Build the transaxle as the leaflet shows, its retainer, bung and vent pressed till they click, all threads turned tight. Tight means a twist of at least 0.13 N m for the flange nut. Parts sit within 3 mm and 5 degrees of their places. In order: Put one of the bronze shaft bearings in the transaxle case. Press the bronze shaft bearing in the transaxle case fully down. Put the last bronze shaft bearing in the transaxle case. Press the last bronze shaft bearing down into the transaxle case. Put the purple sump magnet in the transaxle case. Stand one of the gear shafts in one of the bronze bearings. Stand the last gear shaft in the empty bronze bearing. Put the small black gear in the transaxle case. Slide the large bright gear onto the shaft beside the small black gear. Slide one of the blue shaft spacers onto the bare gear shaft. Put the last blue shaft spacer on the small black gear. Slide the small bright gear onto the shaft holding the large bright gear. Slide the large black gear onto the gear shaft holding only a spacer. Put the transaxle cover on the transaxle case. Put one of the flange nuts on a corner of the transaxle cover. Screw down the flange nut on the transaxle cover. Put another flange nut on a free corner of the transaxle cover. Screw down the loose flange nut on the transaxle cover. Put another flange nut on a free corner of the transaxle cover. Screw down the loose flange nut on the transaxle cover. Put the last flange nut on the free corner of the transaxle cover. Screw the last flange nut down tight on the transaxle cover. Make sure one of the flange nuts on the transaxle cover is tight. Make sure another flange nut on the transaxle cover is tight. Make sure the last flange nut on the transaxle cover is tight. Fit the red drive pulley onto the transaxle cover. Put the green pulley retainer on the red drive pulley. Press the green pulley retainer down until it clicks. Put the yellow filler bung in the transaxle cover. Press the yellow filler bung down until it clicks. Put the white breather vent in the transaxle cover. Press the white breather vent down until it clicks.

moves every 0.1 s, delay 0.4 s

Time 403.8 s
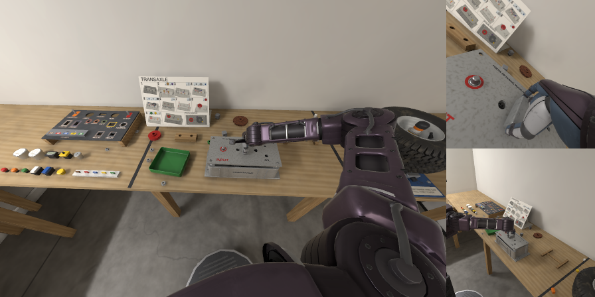C549 R522629362498600500504500600034t512509605i512575604m505538552r492536547l481535543e578556312 E480550

R499503498
R499502498e497499502
R499500498
hold
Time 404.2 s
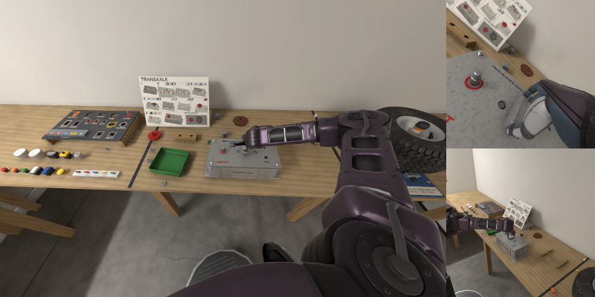C549 R522633362498600500504500600034t512509605i512575604m505538552r492536547l481535543e577558312 E480550

hold
R500501499t501523496i503471496
Rt500499500i500499500
Rt500498500i500503500
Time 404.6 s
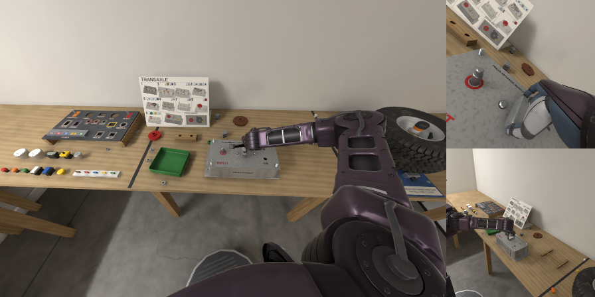C549 R522635362498600500504500600034t512510605i512575604m505538552r492536547l481535543e576558313 E480550

Rt500497500i500505500
Rt500488499i500509500m500499502r500500501l500500501
Rt501485499i501512499m500499506r500500503l501498504
Rt501490499i501505500m500498506r500499503l500499503
Rt501498500i501497501m500499506r500498505l501498504
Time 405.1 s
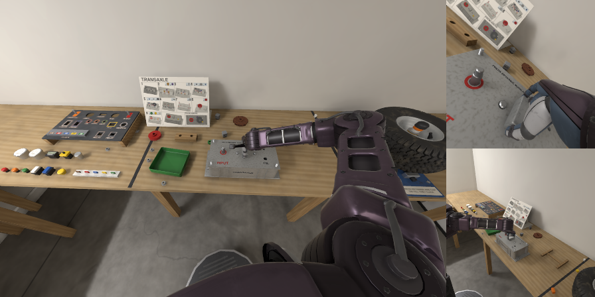C549 R522636362498600500504500600038t512507605i512577604m505538552r492536547l481535543e576558314 E480550

R499494499m500500504r500499503l500499503
R499484499i500496501m500501503r500500503l500499503
R499475499m500501502r500500502
R500470498
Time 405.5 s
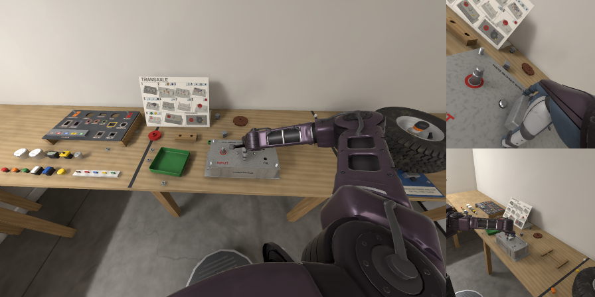C549 R522636362498600500504500600056t512494604i512589604m505536557r492536550l482534546e576558313 E480550

R500472499t500501500r500500501l501500501
R499479499r500500501
R498487499
R499494499r500499501
